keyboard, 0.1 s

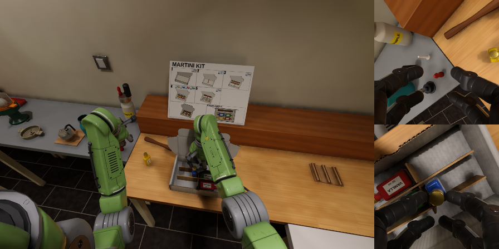R 48 690 394, -9 99 -11, -79 0 62, 22, tips 18 -19 147, 18 19 147, -18 10 146, -18 -11 146. L -282 545 470, -11 82 56, 53 53 -66, 33, tips 18 25 147, 18 -25 147, -18 -25 147, -18 25 146. Base. Camera 1632, 0 72 69, 100 0 0

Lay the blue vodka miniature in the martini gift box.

R> z15 thumb 0 2 0 index 0 -2 1
